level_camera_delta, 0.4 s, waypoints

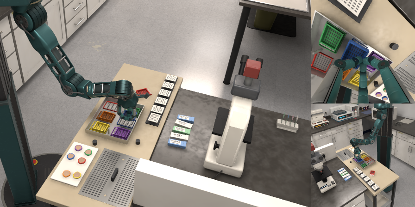R -40 1173 1205, 2 100 -2, -22 -1 -98, 0, tips 0 -11 152, 6 3 152, -6 3 151. Base. Camera 2136, 5 66 75, 100 -8 0

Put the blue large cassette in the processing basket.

R491517501502508503527t500527483i472483476m527485477 B500500500
